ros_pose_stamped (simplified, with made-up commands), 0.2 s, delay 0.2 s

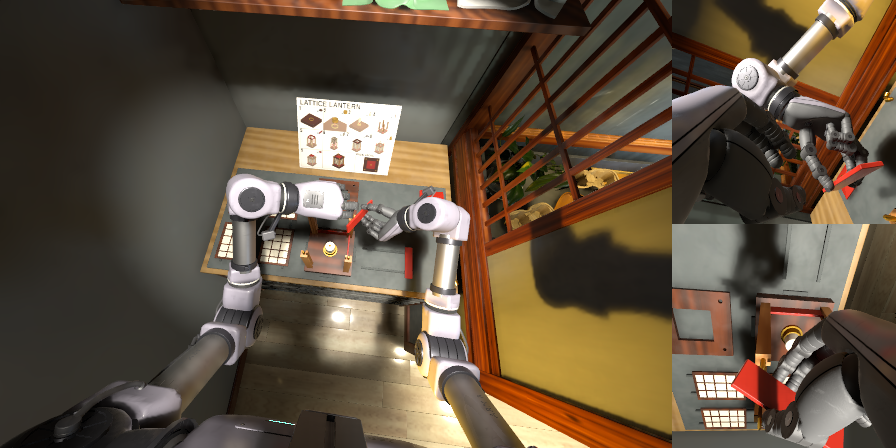R 505 -42 320, 42 85 -31, -34 -17 -93, 25, tips 15 27 124, 22 66 125, 5 66 125, -12 42 56, -28 39 52. L 458 28 435, 48 -34 -81, 16 94 -30, 26, tips 15 -26 124, 22 -68 125, 5 -68 125, -11 -40 66, -27 -37 59. Base. Camera 215 7 949, 36 5 -93, 13 -99 0
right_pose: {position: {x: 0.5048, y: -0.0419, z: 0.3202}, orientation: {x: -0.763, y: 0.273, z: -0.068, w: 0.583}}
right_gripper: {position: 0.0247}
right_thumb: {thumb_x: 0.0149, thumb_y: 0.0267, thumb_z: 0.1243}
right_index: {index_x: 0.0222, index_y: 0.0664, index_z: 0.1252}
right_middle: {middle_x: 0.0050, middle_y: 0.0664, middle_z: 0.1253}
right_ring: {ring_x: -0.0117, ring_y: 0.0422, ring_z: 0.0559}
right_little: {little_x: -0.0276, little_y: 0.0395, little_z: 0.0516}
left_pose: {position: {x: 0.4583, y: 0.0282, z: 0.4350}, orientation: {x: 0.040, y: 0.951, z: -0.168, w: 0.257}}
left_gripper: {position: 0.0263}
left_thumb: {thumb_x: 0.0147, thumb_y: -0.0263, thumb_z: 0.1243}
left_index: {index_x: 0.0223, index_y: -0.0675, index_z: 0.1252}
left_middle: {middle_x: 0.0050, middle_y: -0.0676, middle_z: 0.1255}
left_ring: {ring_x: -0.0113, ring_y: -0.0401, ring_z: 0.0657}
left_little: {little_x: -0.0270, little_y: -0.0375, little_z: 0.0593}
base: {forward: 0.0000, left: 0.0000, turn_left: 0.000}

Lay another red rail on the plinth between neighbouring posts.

right_pose: {position: {x: 0.5151, y: -0.0078, z: 0.3867}, orientation: {x: -0.796, y: -0.009, z: -0.164, w: 0.583}}
right_gripper: {position: 0.0100}
right_thumb: {thumb_x: 0.0169, thumb_y: 0.0468, thumb_z: 0.1183}
right_index: {index_x: 0.0212, index_y: 0.0568, index_z: 0.1224}
right_middle: {middle_x: 0.0050, middle_y: 0.0565, middle_z: 0.1212}
right_ring: {ring_x: -0.0116, ring_y: 0.0423, ring_z: 0.0558}
right_little: {little_x: -0.0273, little_y: 0.0392, little_z: 0.0519}
left_pose: {position: {x: 0.4584, y: 0.0283, z: 0.4351}, orientation: {x: 0.040, y: 0.951, z: -0.169, w: 0.257}}
left_gripper: {position: 0.0260}
left_thumb: {thumb_x: 0.0145, thumb_y: -0.0266, thumb_z: 0.1244}
left_index: {index_x: 0.0221, index_y: -0.0675, index_z: 0.1256}
left_middle: {middle_x: 0.0050, middle_y: -0.0677, middle_z: 0.1255}
left_ring: {ring_x: -0.0115, ring_y: -0.0405, ring_z: 0.0655}
left_little: {little_x: -0.0270, little_y: -0.0375, little_z: 0.0594}
base: {forward: 0.0000, left: -0.0001, turn_left: 0.000}
